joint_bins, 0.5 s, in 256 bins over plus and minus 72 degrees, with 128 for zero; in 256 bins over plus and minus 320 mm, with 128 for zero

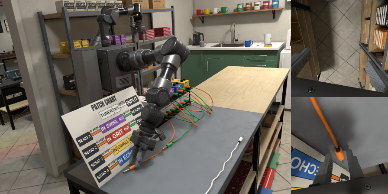R joints -6 106 -127 98 10 6 -99, -252 -690 25, -53 0 -85, 1 -100 0, 28. L joints 148 18 -137 79 -84 56 130, 527 285 405, 0 0 -100, 0 100 0, 110. Torso joints 710. Base. Camera -679 -1401 576, 55 77 -31, 79 -60 -9

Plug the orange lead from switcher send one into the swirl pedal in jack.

129 126 126 126 130 127 129 65 128 128 128 128 128 128 128 255 128 128 128 128
